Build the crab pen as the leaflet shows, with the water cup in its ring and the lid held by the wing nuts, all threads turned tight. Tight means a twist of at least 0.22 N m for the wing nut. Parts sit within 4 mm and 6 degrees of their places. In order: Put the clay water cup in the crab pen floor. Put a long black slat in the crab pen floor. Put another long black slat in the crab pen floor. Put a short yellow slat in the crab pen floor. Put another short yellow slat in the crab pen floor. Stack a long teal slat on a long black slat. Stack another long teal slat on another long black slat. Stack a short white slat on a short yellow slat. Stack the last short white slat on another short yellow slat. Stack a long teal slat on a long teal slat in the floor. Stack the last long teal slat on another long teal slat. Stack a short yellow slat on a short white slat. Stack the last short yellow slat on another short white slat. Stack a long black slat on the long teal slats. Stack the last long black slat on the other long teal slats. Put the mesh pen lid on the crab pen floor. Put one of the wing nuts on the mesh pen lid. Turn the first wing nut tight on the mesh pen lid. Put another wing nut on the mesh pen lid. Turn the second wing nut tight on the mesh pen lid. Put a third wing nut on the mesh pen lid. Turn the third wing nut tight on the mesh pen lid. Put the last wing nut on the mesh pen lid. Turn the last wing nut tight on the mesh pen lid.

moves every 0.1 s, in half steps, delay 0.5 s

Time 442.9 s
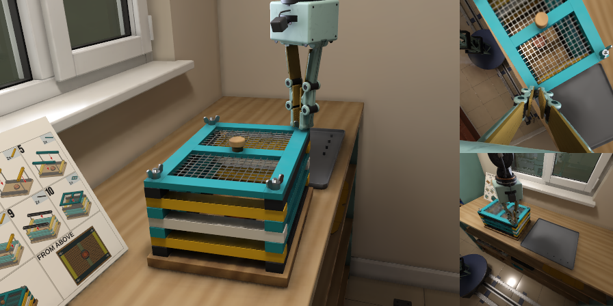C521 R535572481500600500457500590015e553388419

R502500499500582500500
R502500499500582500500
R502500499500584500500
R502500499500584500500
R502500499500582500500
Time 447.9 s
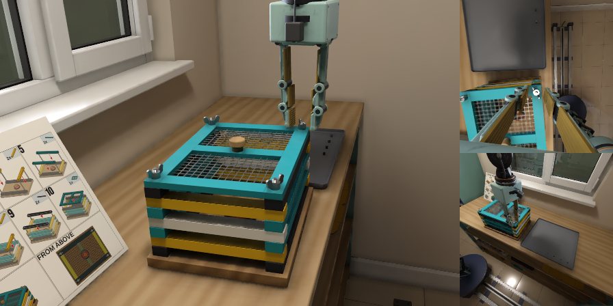C521 R535572480500600500590500457044e553388419

R500500500500418500500
R502500499500418500500
R500500500502416499500
R500500500502416499500
R500500500500416500500
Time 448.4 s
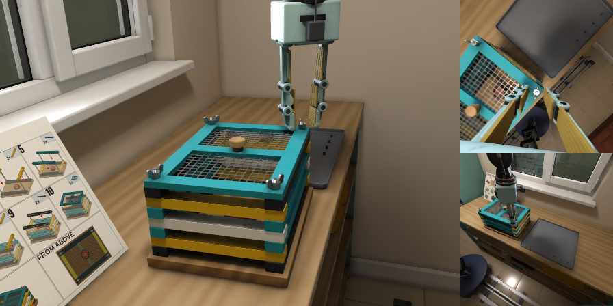C521 R535572480499600500595501533044e553388419

R500500500500416500500
R500500500500416500500
R500500500500416500500
R500500500500416500500
R500500500500416500500
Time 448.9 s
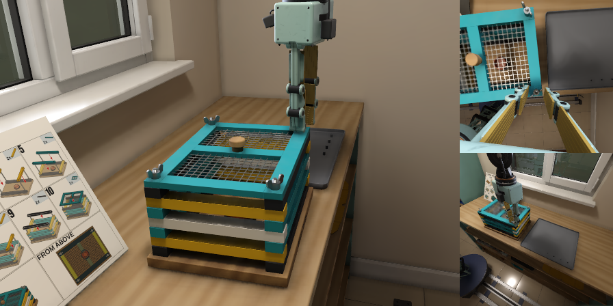C521 R536572480500600500545500589044e553388419

R500498500500416500500
R500500500500416500500
R500500500500418500500
R500500500500418500500
R500500500500416500500
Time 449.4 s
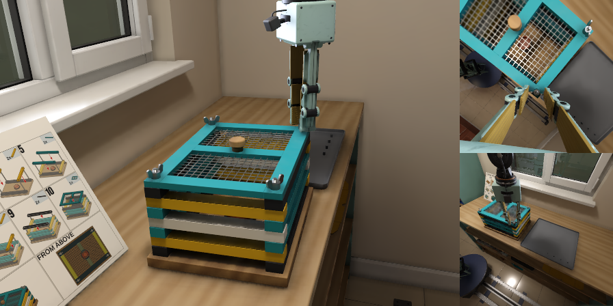C521 R536572481500600500469500595044e553388419

R500500500500416500500
R500500500500426500460
R500500500500446500460
R500500500500468500460
R500500500500488500460
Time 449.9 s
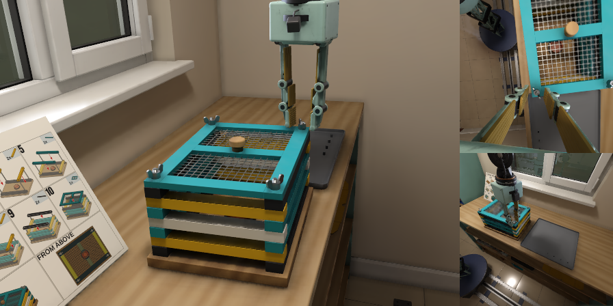C521 R536572480500600500408500539044e553388419

R500500500500498500469
hold
hold
hold
hold
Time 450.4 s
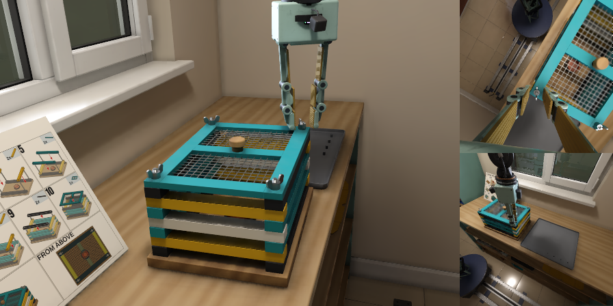C521 R536572481500600500400500490031e553388419

R500500500500534500500
R500500500500568500500
R500500500500582500500
R502500499500584500500
R502500499500582500500
R502500499500582500500
